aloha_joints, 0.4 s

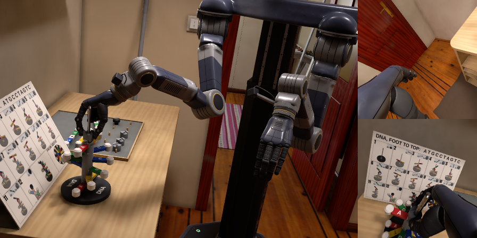R joints -21 44 44 81 -53 -76 60, 596 -364 948, 33 2 -94, 13 -99 2, 24, tips 15 27 124, 24 65 125, 6 66 125, -10 43 56, -22 42 51. L joints -9 18 -5 114 -7 -96 12, 472 126 951, 0 0 -100, -100 0 0, 96, tips 15 12 123, 21 -106 124, 4 -106 125, -13 -107 122, -28 -104 102. Torso joints 616. Base. Camera 1460 254 1417, -87 -35 -35, -41 90 12
[-0.163, 0.316, -0.093, 1.983, -0.128, -1.669, 0.207, 1.00, 0.015, 0.012, 0.123, 0.021, -0.106, 0.124, 0.004, -0.106, 0.125, -0.013, -0.107, 0.122, -0.028, -0.104, 0.102, -0.368, 0.765, 0.773, 1.411, -0.928, -1.320, 1.054, 0.25, 0.015, 0.027, 0.124, 0.024, 0.065, 0.125, 0.006, 0.066, 0.125, -0.010, 0.043, 0.056, -0.022, 0.042, 0.051, 0.616, 0.000, 0.000, 0.000]

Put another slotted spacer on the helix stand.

[-0.163, 0.316, -0.093, 1.983, -0.128, -1.669, 0.207, 1.00, 0.015, 0.012, 0.123, 0.021, -0.106, 0.124, 0.004, -0.106, 0.125, -0.013, -0.107, 0.122, -0.028, -0.104, 0.102, -0.372, 0.739, 0.779, 1.399, -0.919, -1.295, 1.079, 0.10, 0.016, 0.039, 0.122, 0.023, 0.059, 0.124, 0.006, 0.060, 0.123, -0.010, 0.042, 0.056, -0.022, 0.042, 0.051, 0.616, 0.000, 0.000, 0.000]
